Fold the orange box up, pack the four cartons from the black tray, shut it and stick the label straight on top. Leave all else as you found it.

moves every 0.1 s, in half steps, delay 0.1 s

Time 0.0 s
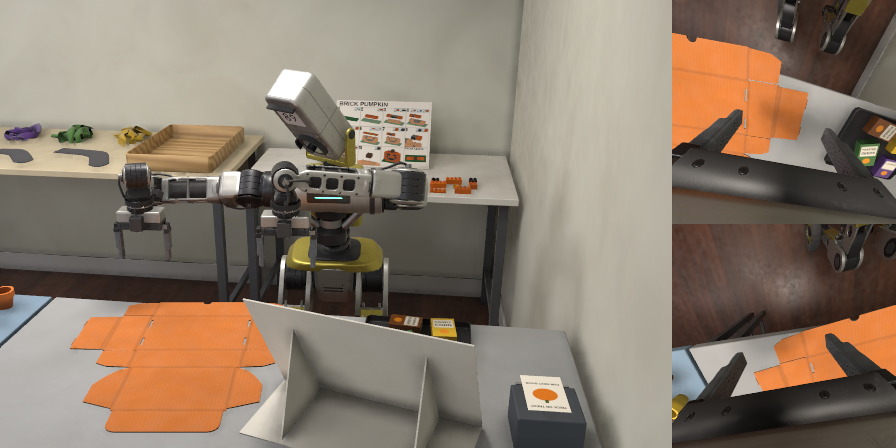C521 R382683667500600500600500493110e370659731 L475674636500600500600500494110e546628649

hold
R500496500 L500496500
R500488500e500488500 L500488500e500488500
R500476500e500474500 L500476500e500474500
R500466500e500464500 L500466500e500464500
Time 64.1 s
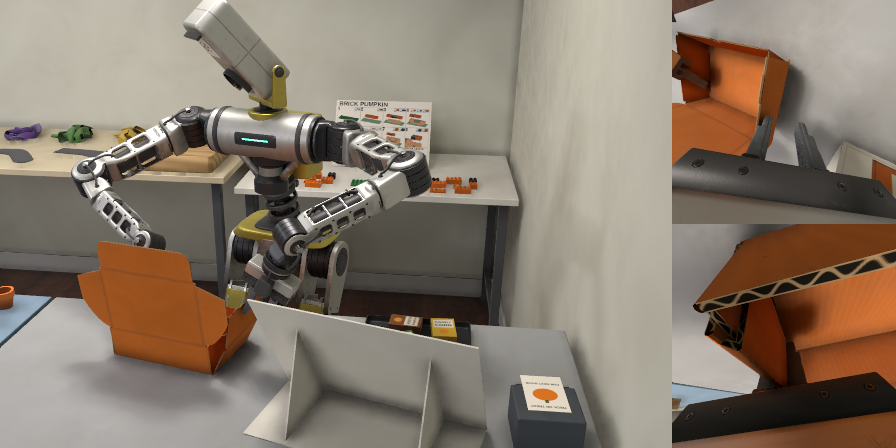C521 R384707609482584449594500466008e347635685 L458683591460591515585542469032e541610611

L439524522500500500510e448504480
L462532512e462510486
L476532505498500499509e473512493
L481528494488500493500e467498490
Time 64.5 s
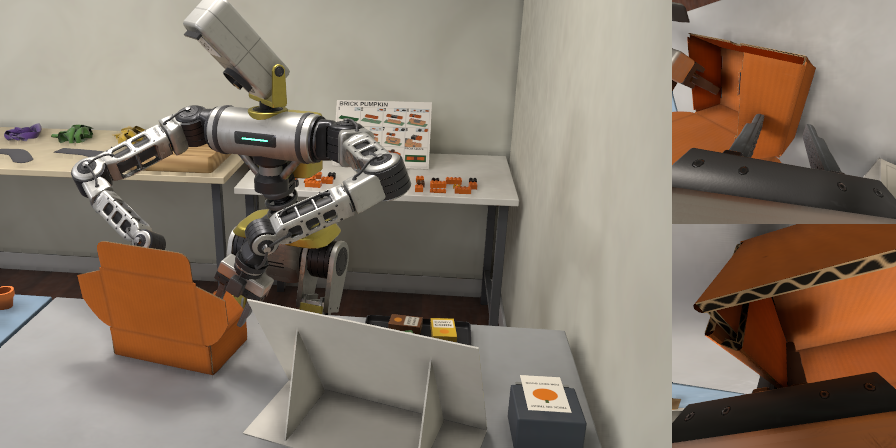C521 R384707609482584449594500466008e347635685 L444686596460591514585542469056e530610607

L478524484476498485506e455484489
L478530480468498488500e452484490
L481542483464498493494e451492492
L490540487463494491500
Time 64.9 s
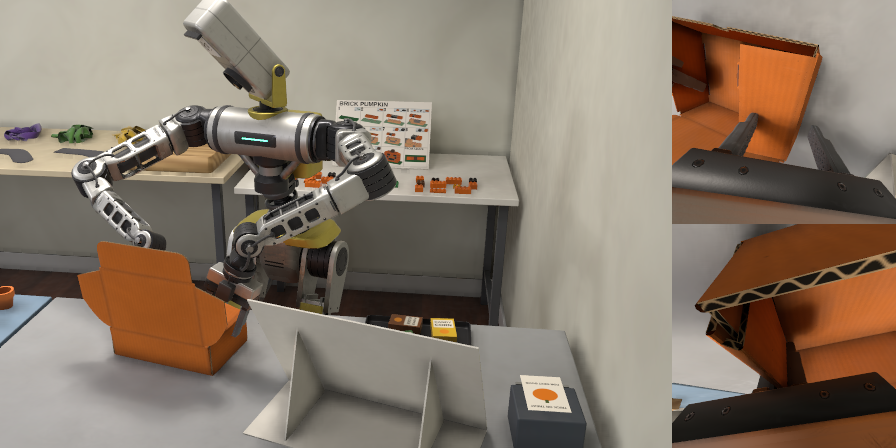C521 R384707609481584450594500466008e348635685 L440692594467594500588531464071e522609605

L498532490461492483486
L502528490460490483500
L506528487461490485488
Re500504500 L504536485465490491500e468542499
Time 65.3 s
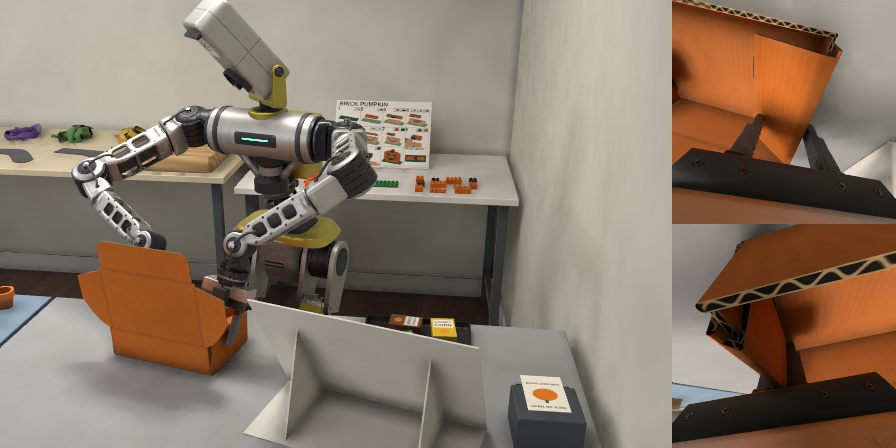C521 R384707609481584450594500466008e348635685 L439699592476593471592511462055e512608604

L504540485469492496495
L509534489481496498500
L512522492494498499484e510528502
L514514493
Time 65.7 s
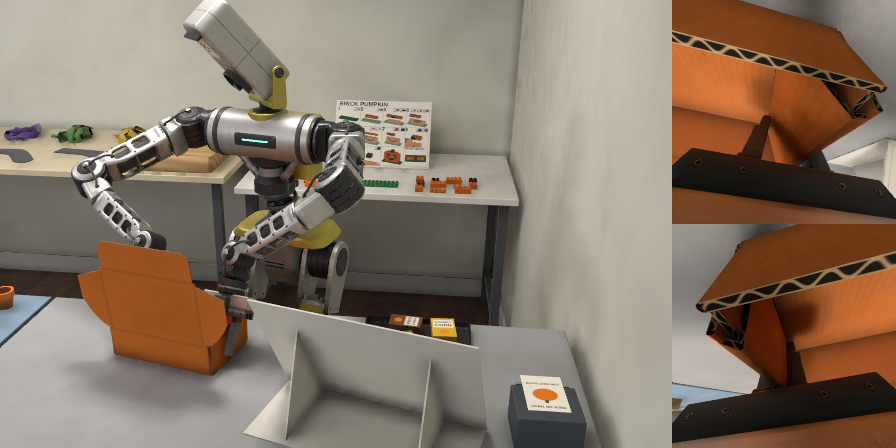C521 R384707609481584450594500466008e347635685 L440706589481585450594500465038e506616605

L511508494501500498477
L511508494
hold
hold
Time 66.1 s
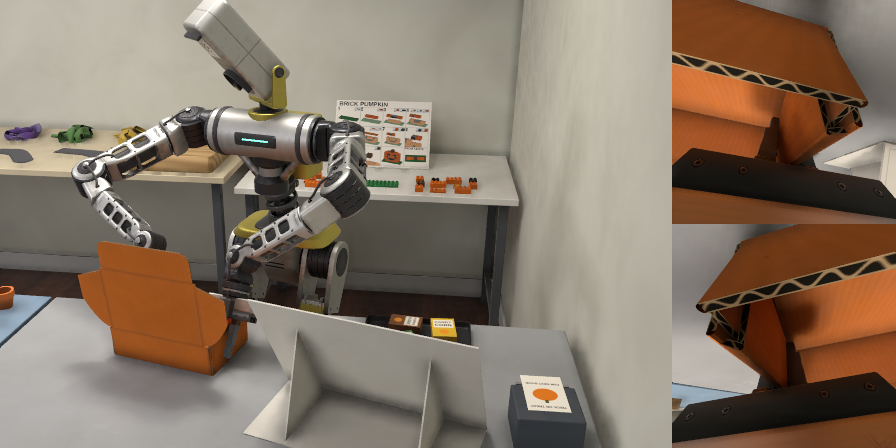C521 R384707609481584450594500466008e347635685 L441707589481585450594501466014e509618605

hold
hold
hold
R502510505503500499508 L501506498499500497497
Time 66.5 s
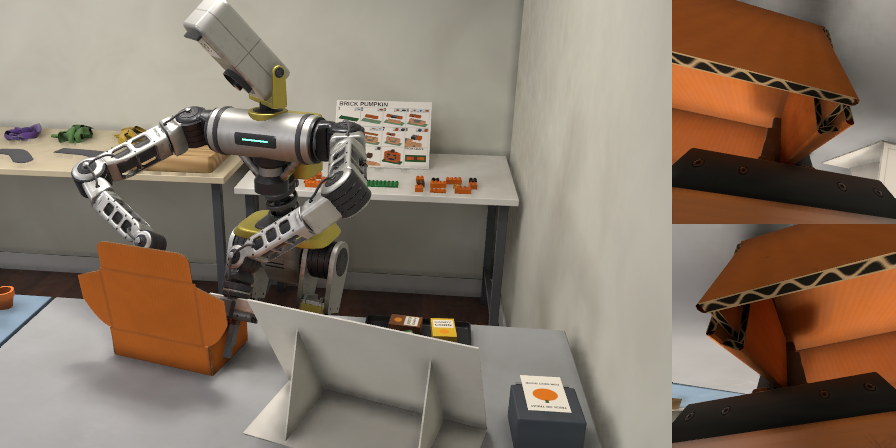C521 R384707609481584450594500466008e347635685 L442707589481585450594501466010e510618605

R501506507
R499506513 L497506503
R495506517 L493506510501500498500
R493506521 L492506514
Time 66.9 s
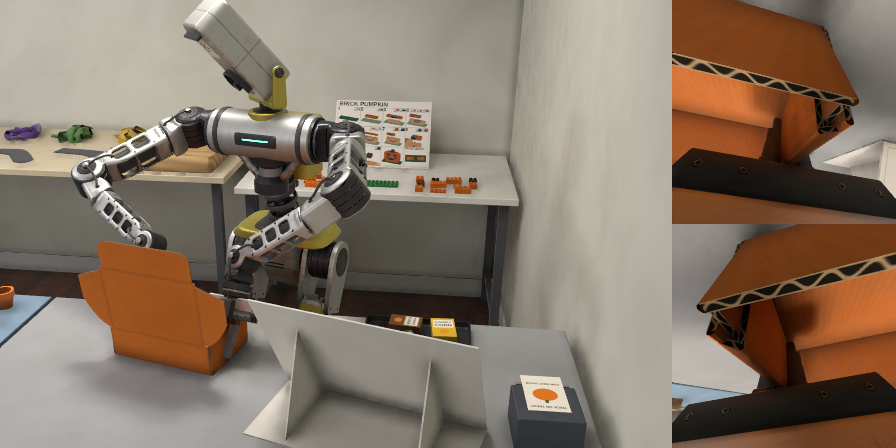C521 R384707609481584450594500465008e347635685 L442707589481585450594500465009e509618605

R494506519 L492506514
R494508513 L496508509
R497510507502498501500 L501510503500498496500
R497516507 L503516499
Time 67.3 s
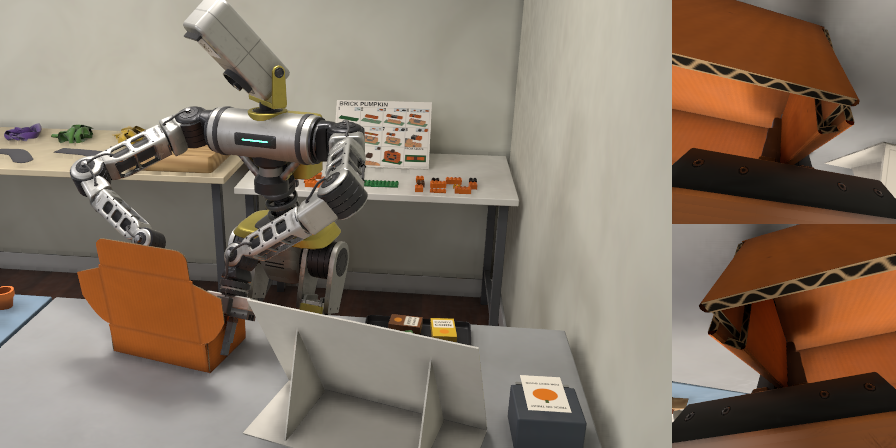C521 R383707612481584450594500465009e346635688 L440707591481585450594500465009e507619605

R497520507503498503500 L504520500
R495526507 L504526500500498496500
R495530507504500502508 L504530500
R495532507 L504532500
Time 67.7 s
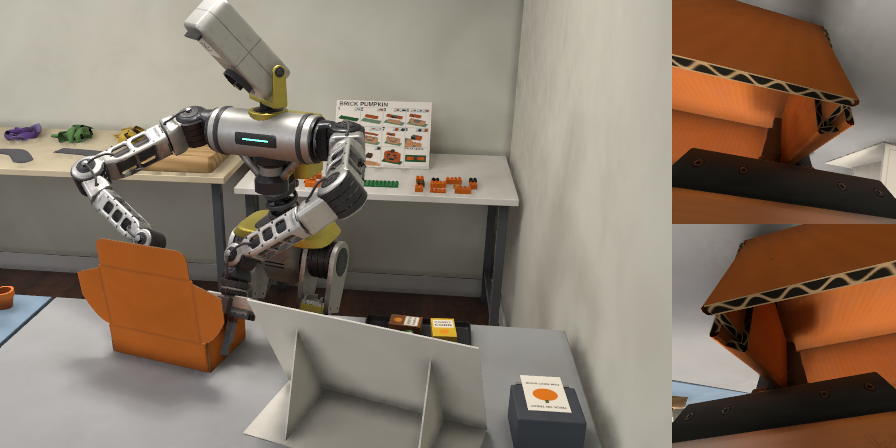C521 R382707612480584450594501466009e346635688 L440707591481585450594500465009e507619605

R495532507 L504534500
hold
R495530507 L504534500
hold
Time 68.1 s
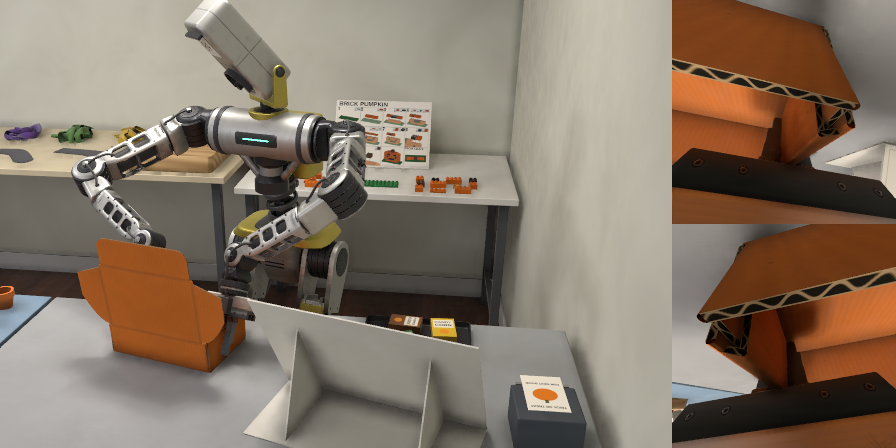C521 R383707612481585450594501465009e346635687 L440707591481584450594500465009e507619605

L504534500501498494500
hold
R493530506502500505513 L507534499499498493513
R491530507503498508500 L509536499498498490500
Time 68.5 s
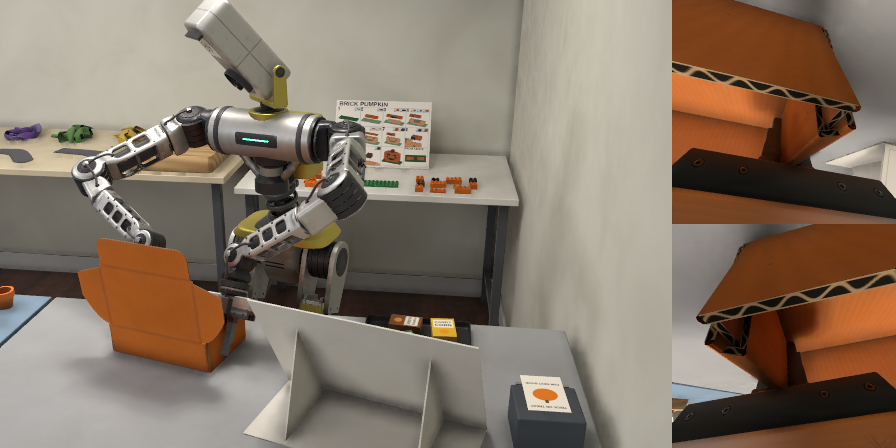C521 R383708612481585451594501465009e346635687 L440707591482584450594499465009e507619605

R491530507502498510500 L510536498497498488500
R489530506502500512500 L508534497496498489500e487530505
R489532506 L508534497495498491500e493534506
R491532505 L507534494493498495500e498534506
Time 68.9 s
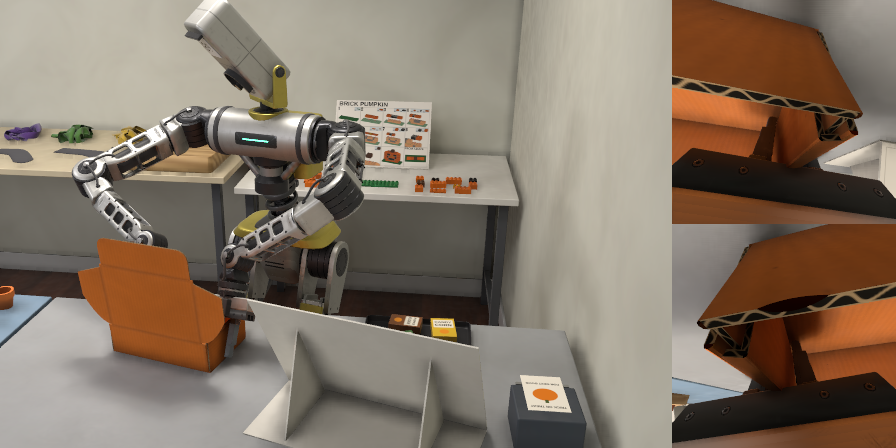C521 R382708613476585453594507466022e347635686 L441708592487586450593494465022e506621605

Le496528505
hold
hold
hold
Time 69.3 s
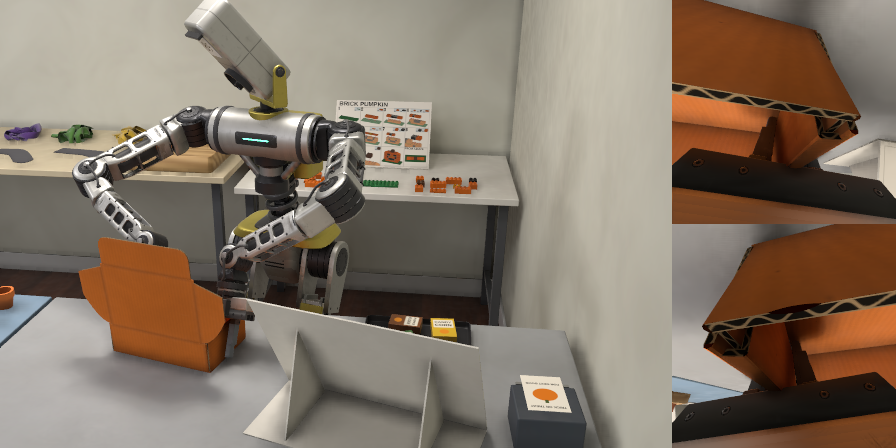C521 R382708613477586454594507466022e347635686 L441709592488586450593493465022e506622605

hold
hold
R501508498493500495500 L499510493497500507500
R505488493490502487500 L492490492500500515500
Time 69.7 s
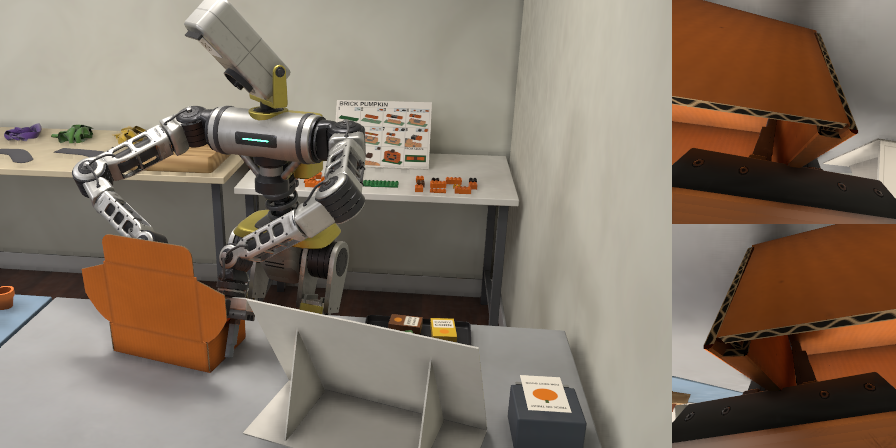C521 R382708613477586454594507466022e347635686 L441709592488586450593493465022e506622605

R505484493 L491486490496500514500
R502490496 L496490494
hold
R500502500498500499500
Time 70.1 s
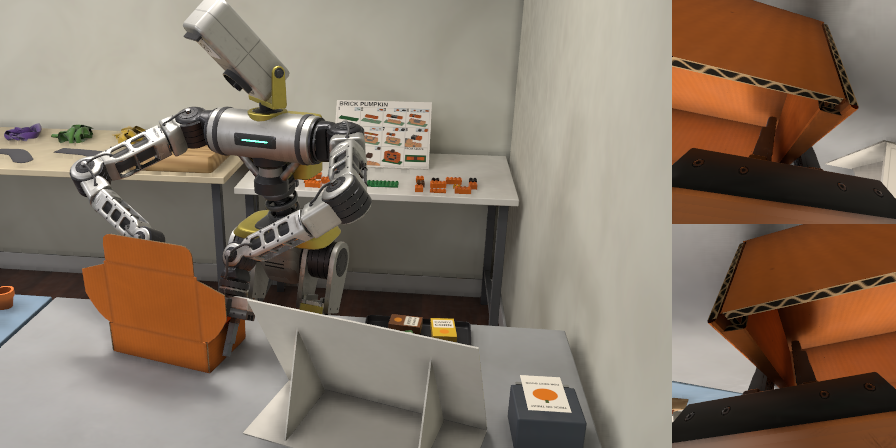C521 R383706612481585451594501465022e346635688 L440707591482585451593500465022e510621605

R500502500
hold
hold
R500502500500500500478 L500502500500500500478
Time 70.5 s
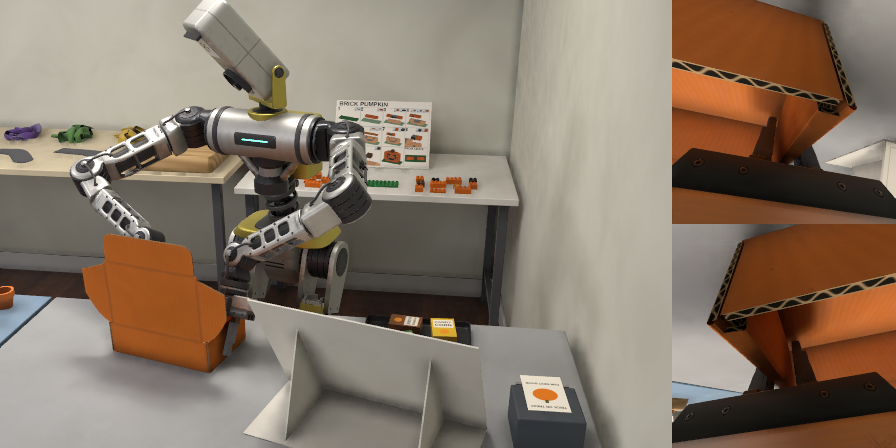C521 R383706612481585450594500465022e346635688 L440706590481585451594500465022e510621605

hold
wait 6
L502502501
hold
hold
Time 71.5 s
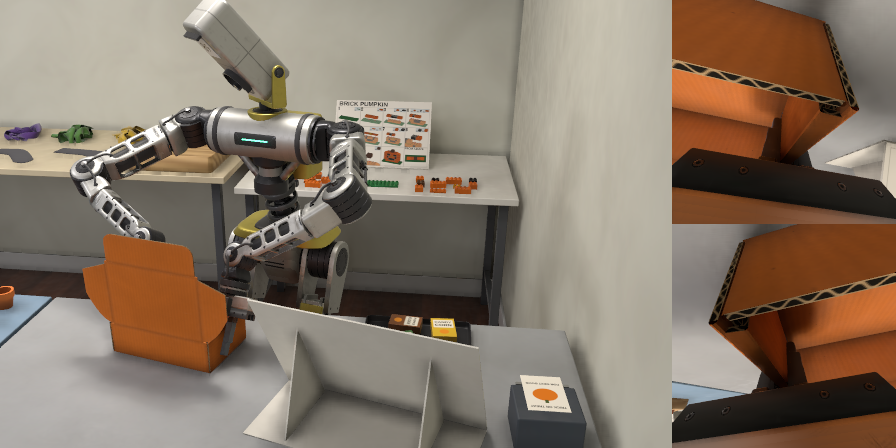C521 R383706612481585450594500465009e346635688 L440707591481585451594500465009e510621605

hold
R498508499501498503508 L503508499498500499508
R497514501 L503514497499500497500
R496520500501500503500 L505520498497500497500
R495526502 L505526498e488510502
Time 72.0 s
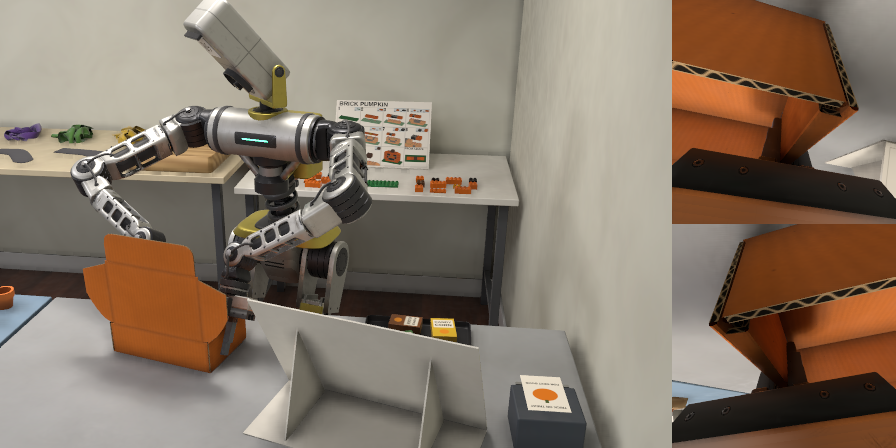C521 R383706612481585450594501465010e346635688 L440707591482585451594500465009e510621605

R495528502503500503500 L506530496497500497500
R495526502503500503508 L506532496497500497508
R495526502 L506528496
R495526502 L506528496
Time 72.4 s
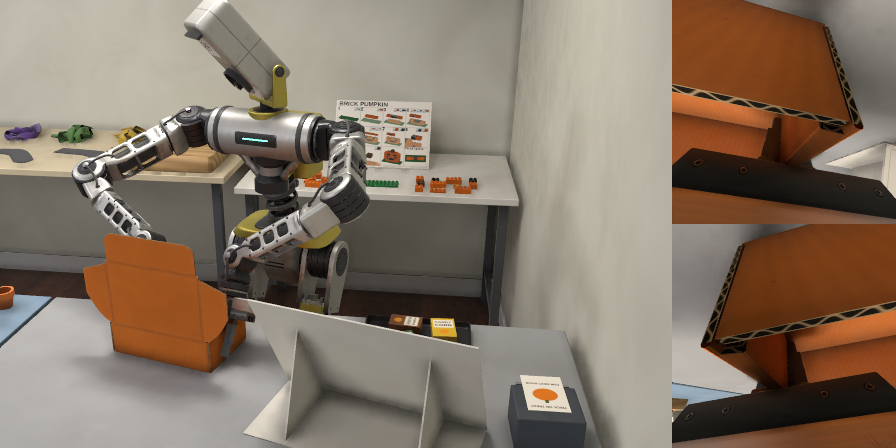C521 R383708612480585451594501465010e347636687 L440708591482585450593499464010e509622605

L506528496
hold
L506528496
R493524501
R493526501500500504500 L506528496497498497500
R493526501500500504512 L509528495495498496512
R490528502501500507500 L509530493494498493500
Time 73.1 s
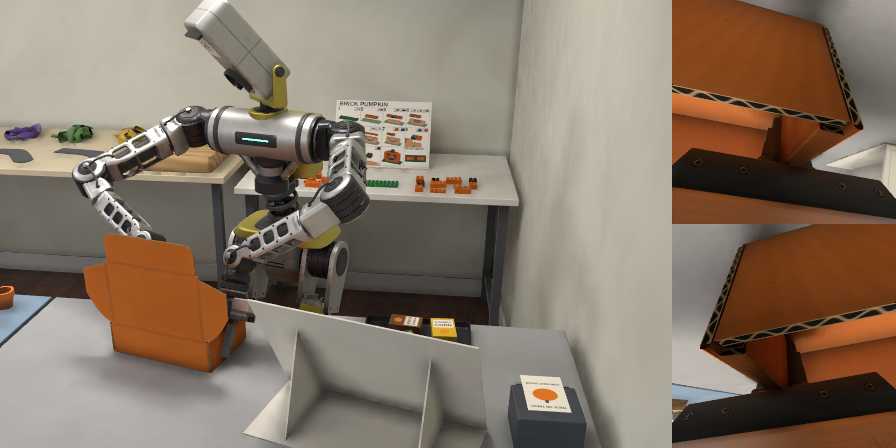C521 R383708612480585451594502465010e347636687 L440708591483585451593499464010e509622605

R488528503502500512500 L511532494493498491500
R488530502502500512500e508506491 L509534493493498491500
R490532502501500509500
L507534494493500497500
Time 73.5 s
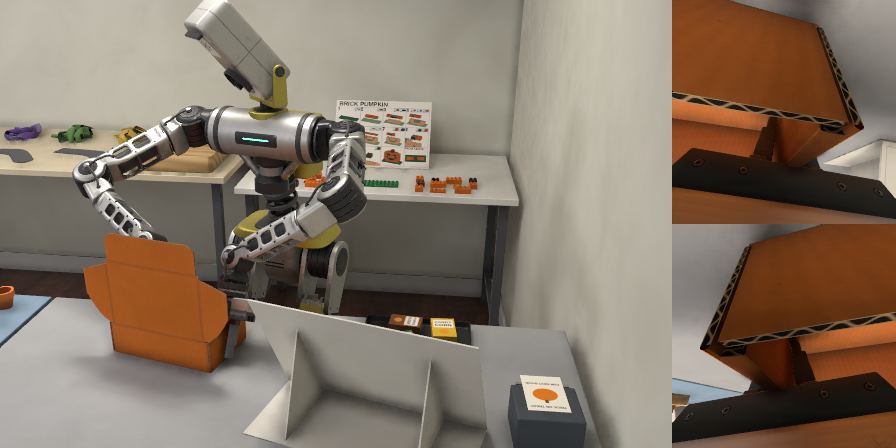C521 R382708613477585453594507466021e347636685 L441708591487586450593494465022e507621605

hold
L507534494
hold
R494524499 L507528494
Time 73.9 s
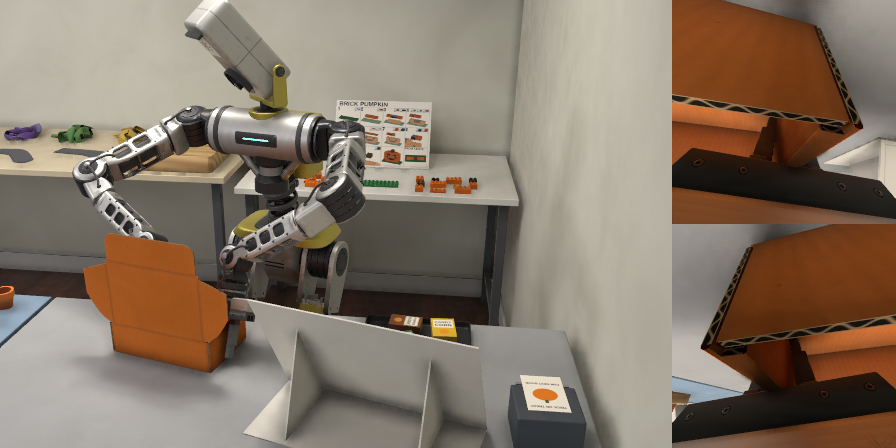C521 R382709613476586454594508466021e348635685 L441709591488586450593493464022e506621605

R497492501493502495500 L503494497497500507500
R504452506493502486507 L500454504503500514507e537472496
R508408517504500486500 L502408520514498508500e539438495
R509388530521496487511e487464510 L513390536528498497514e534418497
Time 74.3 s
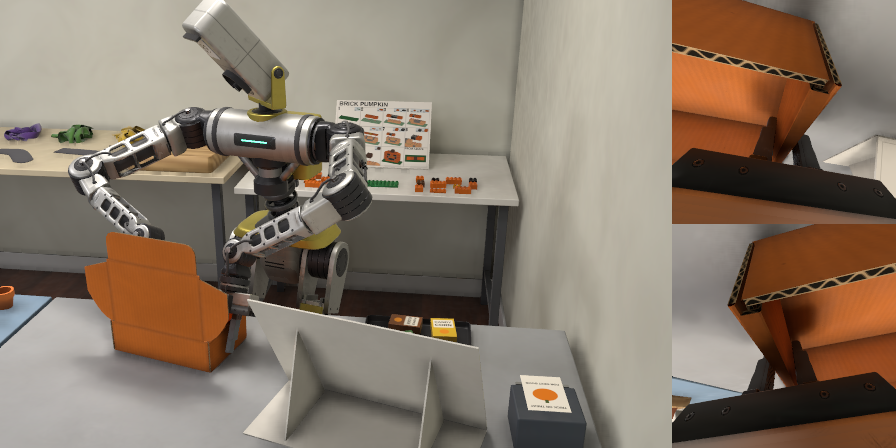C521 R383702614482587454594501465029e345634688 L442702592484587454594499465029e510619605

R494398530524474489500e472430525 L547418527523498492500
R476414525520450489504 L584452512511496496500
R464418519513434490500 L610478503505494498500
R457424514511424489503 L620494499505492498505e613492535
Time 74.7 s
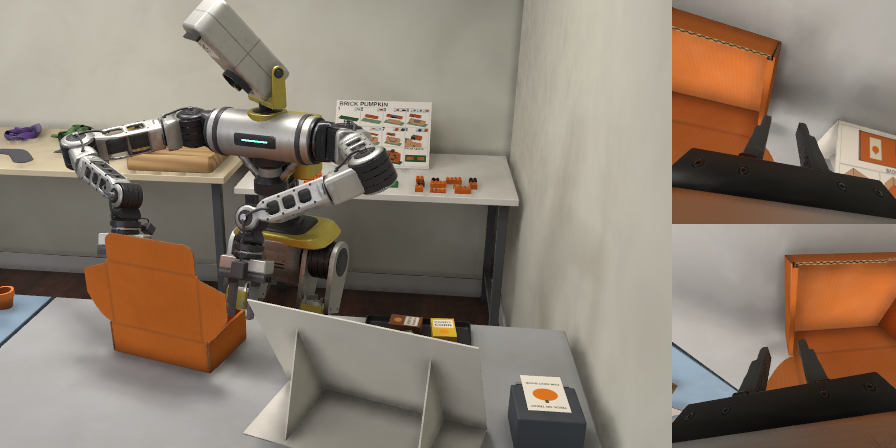C521 R380680620499594466599497489038e339620694 L455686596488593466594500467036e524606606

R454430502507422490500 L623502496505492498500e617494548
R456432490503420488500 L626502495505492498500e623504563
R463440475491420490500 L629502494505492498500e620520580
R473450462479422489500 L629502494505492498505e612530594
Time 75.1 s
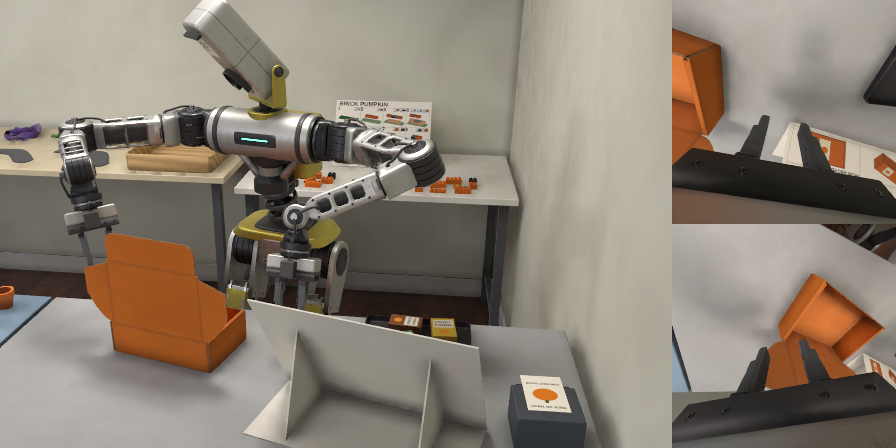C521 R370665620524594476588489546041e336612702 L482686595491595469596500473041e550605616

R476456455474426489500 L628502496505492498500
R479460452474430489503 L628502496505490498503
R484468456478438491500 L628502496505490498500
R487476464482452492500 L629502494505492498500
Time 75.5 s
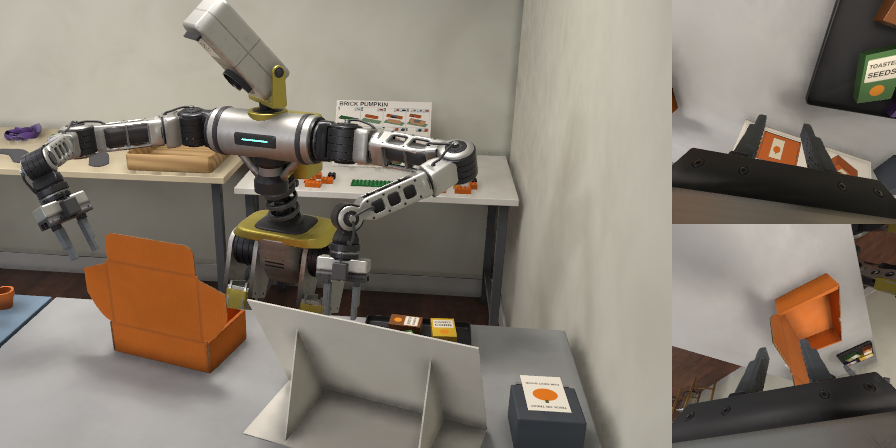C521 R365655610545587478551495586044e338613695 L510686594493596472598501479049e573611639

R492486479489472495500 L629502494505492498500
L628502496505492498505
R500500500497498501500 L627500498505492498500e516520574
L627502498505492498500e511516561
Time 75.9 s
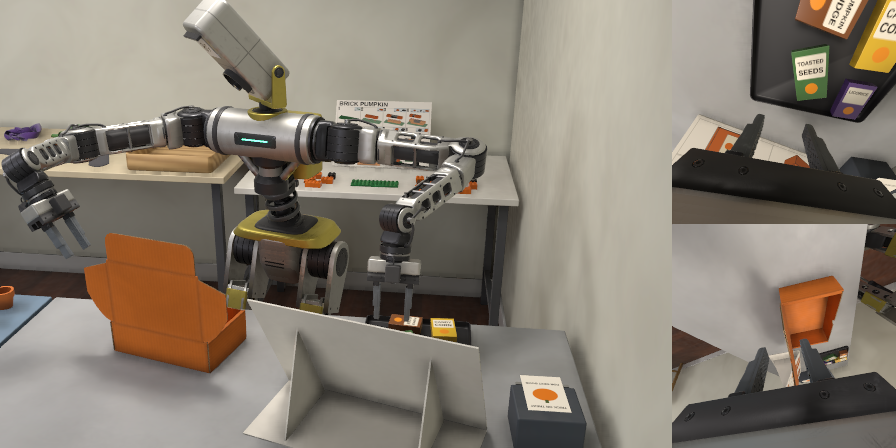C521 R364652606551584481535500594044e341614688 L538686593496597475599501485054e582615660

L622512495505492498500e505514544
R498502499 L613524496505492498505
L578542496503494499500
L539558499
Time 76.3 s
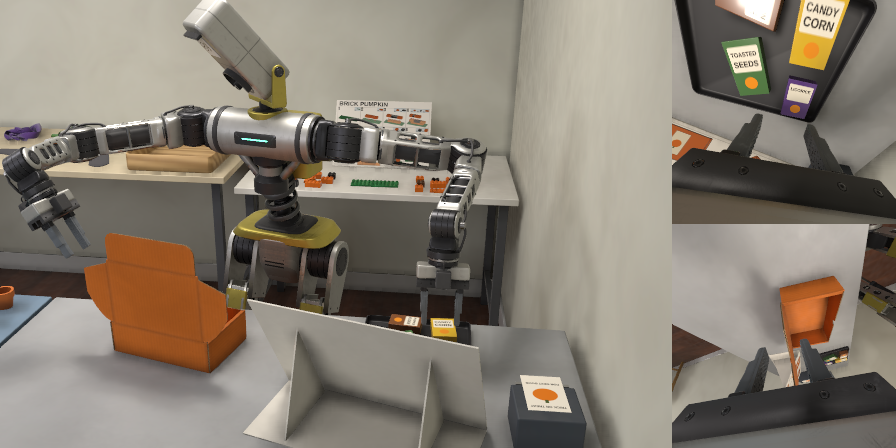C521 R364652606551584481535501594044e341614689 L564691592497598479600501491059e584617671

L513542499
hold
hold
hold
hold
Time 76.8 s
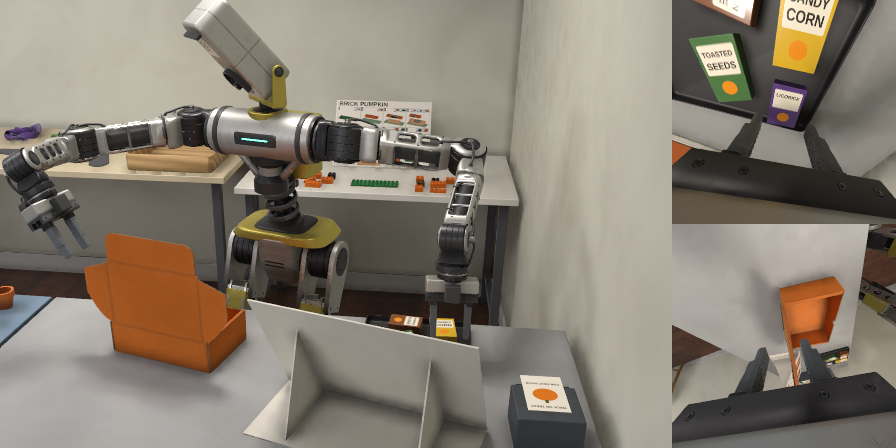C521 R364652606551584481535501594044e341614689 L566696592498598479600500491059e584617669

hold
hold
L498500499
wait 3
L500526500
L499550502501498498500
